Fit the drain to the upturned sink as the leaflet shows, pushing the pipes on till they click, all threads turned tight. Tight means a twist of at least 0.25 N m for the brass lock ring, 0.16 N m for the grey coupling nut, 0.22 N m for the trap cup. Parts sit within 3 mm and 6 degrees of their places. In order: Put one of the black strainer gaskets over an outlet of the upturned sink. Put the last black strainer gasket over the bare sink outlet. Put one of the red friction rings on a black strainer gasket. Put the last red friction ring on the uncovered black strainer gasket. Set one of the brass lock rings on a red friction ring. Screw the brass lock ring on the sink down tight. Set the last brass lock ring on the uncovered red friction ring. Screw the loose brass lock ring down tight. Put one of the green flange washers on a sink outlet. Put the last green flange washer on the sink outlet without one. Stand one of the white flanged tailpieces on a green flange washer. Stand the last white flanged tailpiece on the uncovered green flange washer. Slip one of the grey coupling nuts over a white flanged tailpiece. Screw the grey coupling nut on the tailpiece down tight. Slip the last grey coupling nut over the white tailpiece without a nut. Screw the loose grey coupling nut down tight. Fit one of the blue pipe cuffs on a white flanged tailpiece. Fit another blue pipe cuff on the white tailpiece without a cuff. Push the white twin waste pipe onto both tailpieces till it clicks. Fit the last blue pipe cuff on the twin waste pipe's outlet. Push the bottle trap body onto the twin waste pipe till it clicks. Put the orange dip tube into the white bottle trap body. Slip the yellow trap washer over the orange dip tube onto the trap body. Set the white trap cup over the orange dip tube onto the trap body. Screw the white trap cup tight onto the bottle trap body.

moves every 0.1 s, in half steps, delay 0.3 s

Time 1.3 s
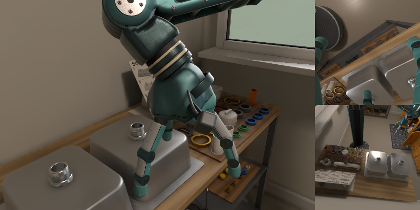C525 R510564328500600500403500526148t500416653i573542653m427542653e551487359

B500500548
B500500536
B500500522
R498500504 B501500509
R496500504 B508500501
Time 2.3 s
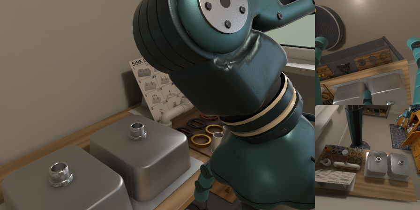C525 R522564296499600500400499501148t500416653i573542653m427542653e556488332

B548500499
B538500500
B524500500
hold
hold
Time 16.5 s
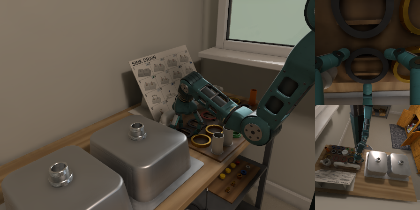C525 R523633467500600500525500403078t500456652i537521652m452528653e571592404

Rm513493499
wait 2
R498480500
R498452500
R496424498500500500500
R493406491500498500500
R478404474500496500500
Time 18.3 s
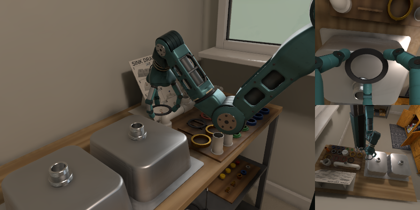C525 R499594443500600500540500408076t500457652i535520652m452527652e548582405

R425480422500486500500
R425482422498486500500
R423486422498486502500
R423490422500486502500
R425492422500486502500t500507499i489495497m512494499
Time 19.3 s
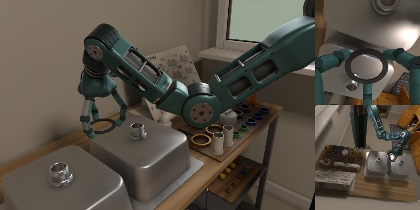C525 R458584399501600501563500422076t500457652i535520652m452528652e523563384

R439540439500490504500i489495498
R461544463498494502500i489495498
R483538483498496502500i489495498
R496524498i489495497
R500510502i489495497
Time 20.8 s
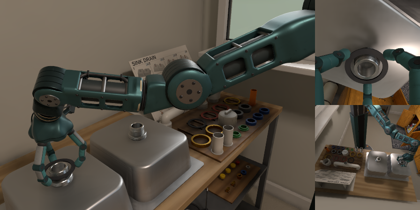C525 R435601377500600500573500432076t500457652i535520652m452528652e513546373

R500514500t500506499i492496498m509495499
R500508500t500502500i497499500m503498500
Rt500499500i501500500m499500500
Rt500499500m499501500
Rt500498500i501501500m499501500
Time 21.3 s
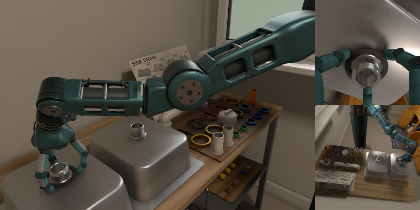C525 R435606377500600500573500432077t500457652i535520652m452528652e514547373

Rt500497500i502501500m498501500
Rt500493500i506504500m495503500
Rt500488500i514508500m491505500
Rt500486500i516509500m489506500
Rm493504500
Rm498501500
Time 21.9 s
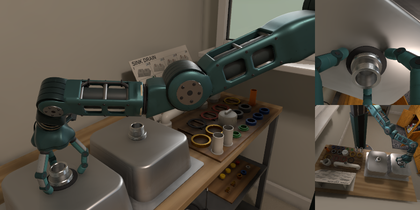C525 R435606377500600500573500432085t500452652i539522653m449530652e514547373

Rt500498500m502499500
Rm504498500
Rm504498500
Rm504498500
Rm503498500
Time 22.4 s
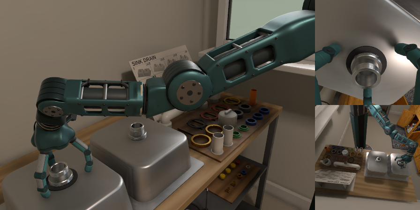C525 R435606377500600500573500432113t500438652i554531653m440535653e514547373

hold
R500498500
R500484500
R500466502t500502500i498499500m502499500
R507450507500502500500t500504500i496498500m504498500
R520444518500504500500m504498500
R542454543500506500500t500499500i499500500m501500500
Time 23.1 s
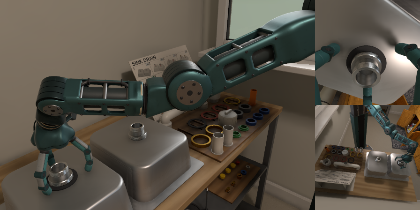C525 R435604377500600500573500432109t500437652i554531653m445531653e514547373

R561468563500510498500t500502500i495497500m505497500
R572480574500512498500t500499500i499499500m501499500
R575488576500512498500t500501500i498499500m502499500
R575494576500512498500t500501500i501501500m499500500
R575496576502512498500t500502500
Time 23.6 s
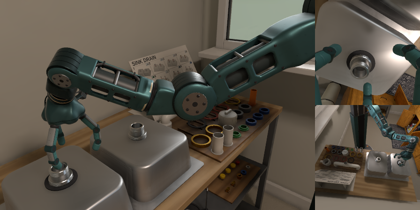C525 R444592385499600500569500428102t500440652i551529653m449529653e518556377

R573498576502512498500
R573500578500512498500
R575502578500512498500
R575504576500512498500
R572504574500512498500
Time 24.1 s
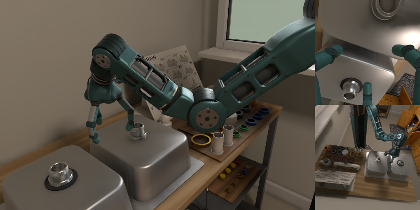C525 R464590406499600500561500421099t500442652i550529653m451529653e529570388

R572506574502512500500
R573508576502512500500
R573508576500512498500
R573510576500512498500
R572512574500512500500
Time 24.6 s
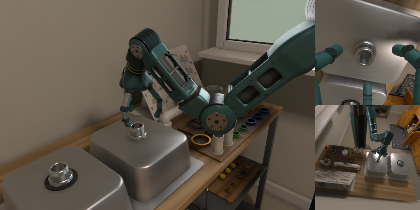C525 R484591427499600500551500414099t500442652i550529653m450529653e540578398

R572512574500512500500
R572512574502512498500
R572516574502512498500
R572518574500512500500
R572522572500512500500
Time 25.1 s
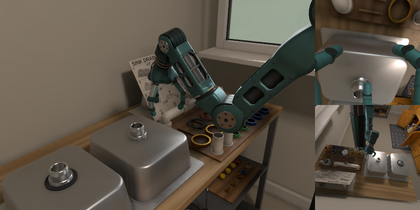C525 R504593448499600499541500409099t500442652i550529653m450529653e551583408

R570524572502512500500
R568528573502512500500
R568534571500512500500
R564546565500510498500
R555558558502508498500
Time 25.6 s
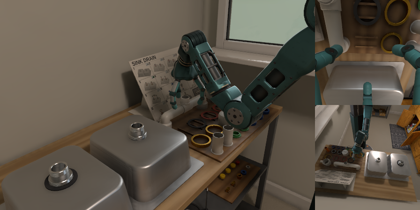C525 R524599469500600500530500405099t500442652i550529653m450529653e562586415

R535574535502506500500
R515584513
R502570500
R498546498
R498524500
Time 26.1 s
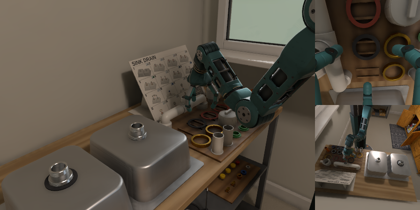C525 R540613485500600499522499402099t500442652i550529653m450529653e572588417

hold
hold
hold
hold
R500518498
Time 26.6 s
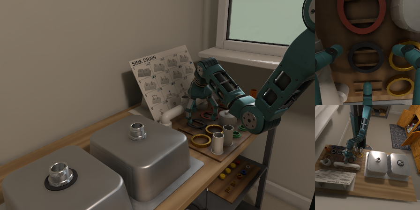C525 R540625485500600500522500402099t500442652i550529653m450529653e574590414

R500536498
R500540498
R498532498
R500516500
R500504500
hold
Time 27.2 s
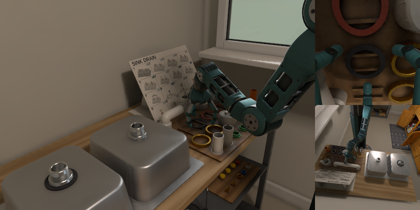C525 R540631485500600500522500402099t500442652i550529653m450529653e575591412

Rt500502500i498499500m502499500
Rt500504500i496498500m504498500
Rt500504500
Rt500504500i496498500m504497500
Rt500504500i496498500m504497500
Rt500505500i496498500m504497500
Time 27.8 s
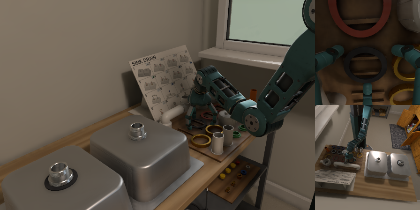C525 R540633485500600500522500402095t500445652i548528653m452528652e575591412

Rt500505500i496498500m504497500
Rt500505500i496498500m504497500
Rt500499500i496498500m501500500
Rt500498500i496498500
Rt500498500i496498500m499501500
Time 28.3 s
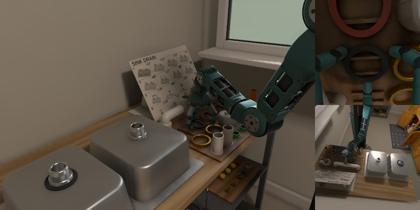C525 R540633485500600500522500402084t500452652i545526653m456526652e575591412

Ri496497500
hold
Ri496497500
Ri496497500
hold
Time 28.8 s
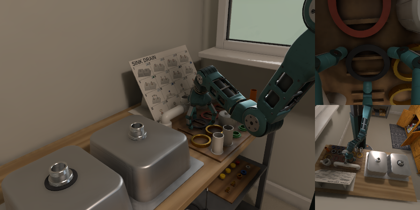C525 R540633485500600500522500402083t500451652i542524653m456525652e575591412

Ri496497500
Ri495497500
hold
Rt500501500i499499500m501499500
Rt500504500i494497499m506497500
Rt500508499i490494498m510494499
Rt500510499i487493497m512493498
R500502500
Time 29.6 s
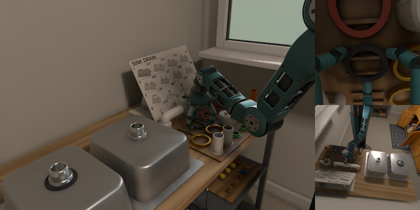C525 R540633485500600500522500402080t500451653i539523653m457525653e575591412

hold
Rt500508499
hold
R500498500
R500480500
R498458500
R498430500
R498412496
R485408483
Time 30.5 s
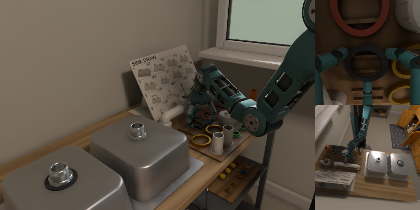C525 R540630485500600500522500402077t500453653i538522652m458524652e575591412

R465418465
R450432450
R439446437
R432454431
R432460431
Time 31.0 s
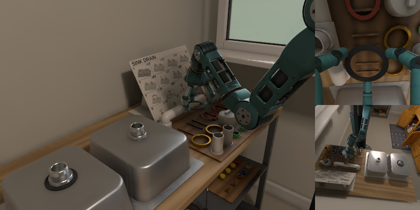C525 R535607479500600500522500402077t500453653i538522652m458524652e570588417

R432466429
R430470430498498500500
R428472428
R430476428
R428478428500500500500
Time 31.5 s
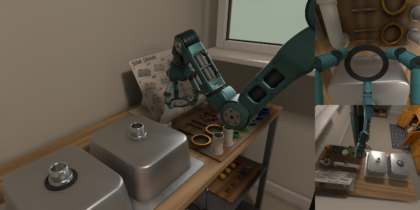C525 R516596460500600500522500402077t500453653i538522652m458524652e558585413

R428482426
R428488426
R428492426
R432504429498498500500
R439516437
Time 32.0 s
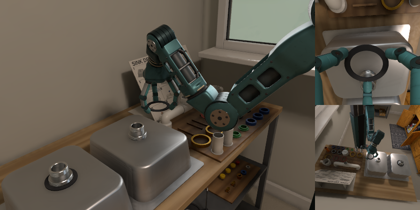C525 R496590440500600500522500403077t500453653i538522652m458524652e544580405

R458526459
R480530482500500502500
R496520494
hold
hold
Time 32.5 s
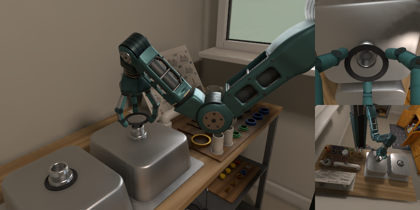C525 R481594424501600500523500403077t500453653i538522652m458524652e536576396

hold
hold
R500516502
R500530502
R500532502
R500530500
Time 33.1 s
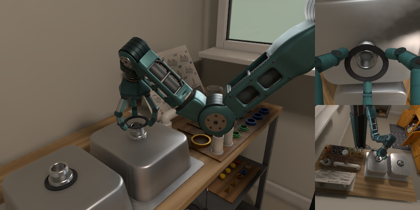C525 R481595424500600500523500403077t500453653i538522652m458524652e537577395

R500524500m511495499
R500518500m511495499
R500516500m511495499
R500514500t500506499i491495499m509496499
R502508500t500502500i497498500m503499500
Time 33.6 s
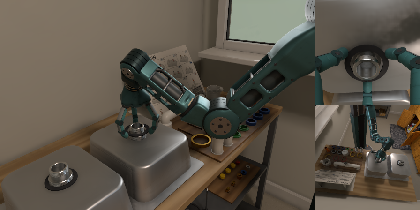C525 R481603424500600500523500403077t500453653i538522652m458524652e540579394

Rt500499500i501500500m499500500
R500500500t500499500i501501500m499501500
Rt500498500i502501500m499501500
Rt500498500i502501500m498501500
Rt500495500i506503500m495503500
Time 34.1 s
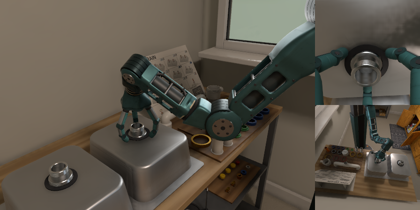C525 R481606424500600500523500403080t500452653i539523653m456525653e541580394

Rt500493500i509505500m494504500
Rm496502500
hold
hold
hold
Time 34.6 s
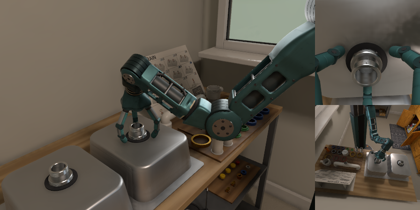C525 R481606424500600500523500403094t500445653i546527653m451528653e541580394

R500482500
R500462502t500497500i503502500m498501500
R505448512500504500500t500496500m497502500
R512444525500510500500
R522454552500522500500
R536472577500532498500
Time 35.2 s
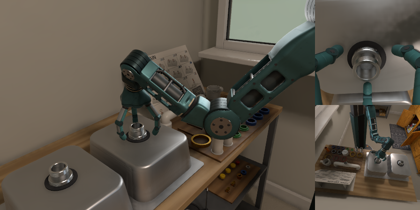C525 R481602425500600500523500403098t500443653i550529653m450529653e540579395

R547486584500536500500
R553494582502536504500
R558498575504538506500
R562502571504538506500
R566506567507536507500
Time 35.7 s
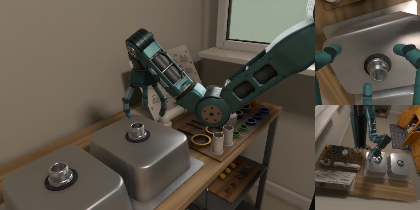C525 R489592440500600500501500400104t500440653i552530653m448530653e537575404

R568508565509536509500
R569510562507536507500
R573512560504538506500
R573512558504536506500
R575516556504536504500
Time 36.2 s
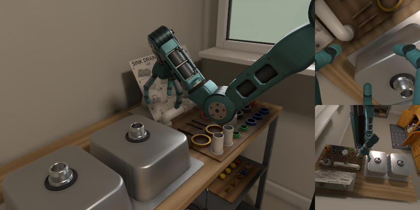C525 R506592460493600506466503406104t500440653i552530653m448530653e546578412

R577516556502536502500
R575518556502536502500
R575522556500536502500
R575524556498538500500
R573526558496538498500
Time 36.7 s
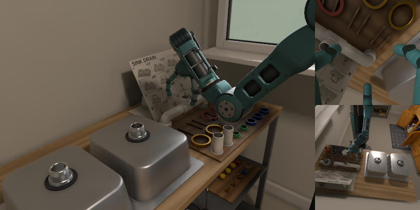C525 R526596476491599512435503424104t500440653i552530653m448530653e556581419

R571530558494536499500
R569538560490534497500
R563550559488532495500
R539570539488522495500
R518584519490510497500
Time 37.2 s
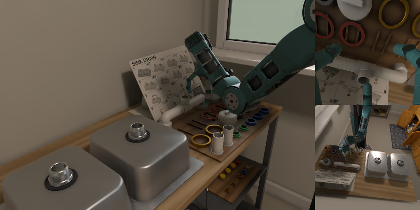C525 R547604492495599511413501451104t500440653i552530653m448530653e564579428

R504570504492504499500
R500546500496500498500
R498522498
R498508498
hold
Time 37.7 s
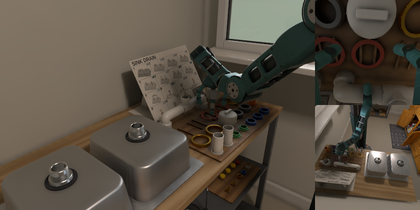C525 R557622501499600500406500467104t500440653i552530653m448530653e567575436

hold
hold
R500518500
R500536502
R500538502
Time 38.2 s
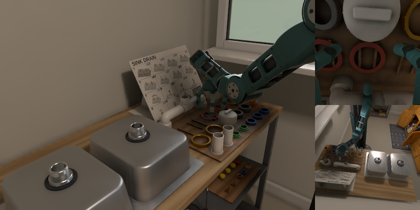C525 R557625501500600500406500467104t500440653i552530653m448530653e567575435

R500530500
R500516500
hold
R500502500
Rt500505500i498499500m502499500
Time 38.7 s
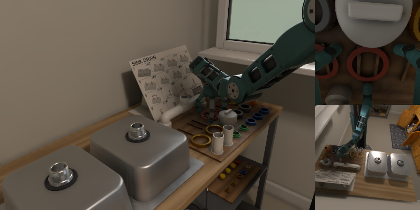C525 R557632501500600500406500467104t500440653i552530653m448530653e567575435

Rt500507500i496498500m504498500
hold
Rt500502500m504498500
Ri496498500m504498500
Ri496497500m504497500
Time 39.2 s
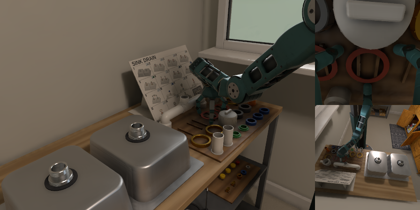C525 R557633501500600500406500466099t500445653i551530653m449529652e567575435

Rt500503500m504497500
Rt500504500i495497500m504497500
Rt500504500m504497500
Rt500505500m504497500
Rt500505500i495497500m504497500
Rt500505500m504497500
Rt500505500m504497500
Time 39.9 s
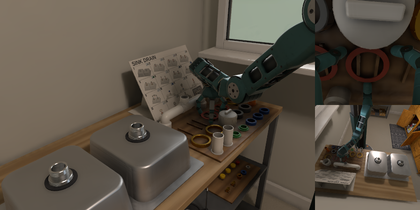C525 R557633501500600500406500466089t500450653i547527652m454527652e567575435

Rt500505500i496497500m504497500
Rt500505500i496497500m504498500
Rt500501500m501500500
Rt500503499m504498500
Rt500507498i491495499m509495499
Rt500510498i487493499m513493498
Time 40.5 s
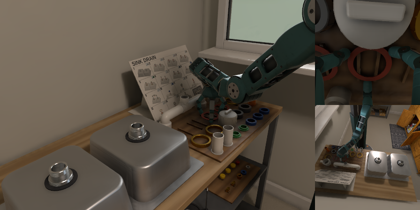C525 R557633501500600500406500467079t500456653i544525652m457525652e567575435

Ri487493498
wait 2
R500480500
R500454500
R500426500
R496406498
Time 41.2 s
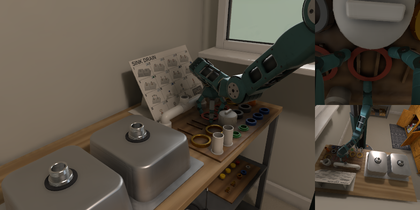C525 R557633501500600500406500467077t500458652i543525652m458524652e567575435

R474404496500494500500
R449416494498486500500
R425432490498480500500
R410448485500476498500
R402458478500472498500
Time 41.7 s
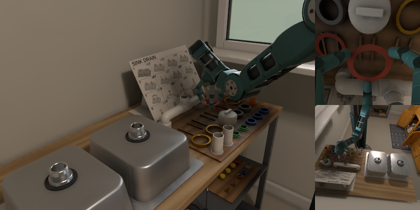C525 R554613501500600501406500465077t500458652i543525652m458524652e565573437

R401464472500470500500
R403468464500468502500
R404472458500466502500
R408476449500466500500
R411478443500466500500
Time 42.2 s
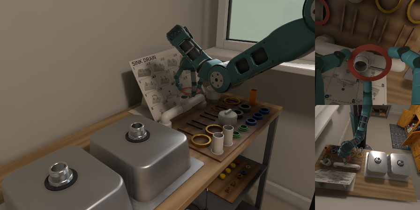C525 R530598496501600500417501444077t500458652i543525652m458524652e551565437

R414480437500464502500
R420482430500464502500
R425486424500464500500
R427486422498464500500
R431488417498464500500
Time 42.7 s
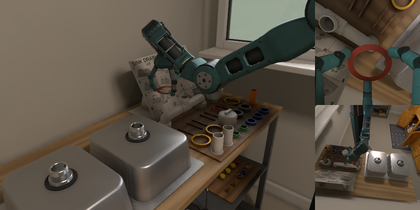C525 R505591481500600500440500420077t500458652i543525652m458524652e539562428

R437488413500464500500
R440492409500464500500
R442492408500464502500
R444494408498464502500
R448494406498464500500
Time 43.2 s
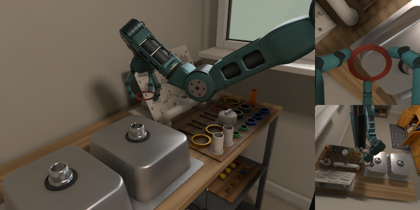C525 R485588459501600500471500404077t500458652i543525652m458524652e530563415

R448496404500464500500
R448498404500464500500
R450498404498464500500
R450498404498466502500
R450502406500466500500
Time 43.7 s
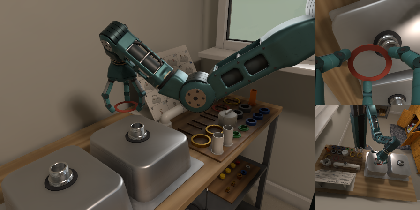C525 R470586433500600500506500400077t500458652i543525652m458524652e525563400

R448504406500464500500i488494498
R446504406498464502500i488494498
R444506408498464502500i488494498
R441508413500464500500i488495498
R439512413500464500500i488495498
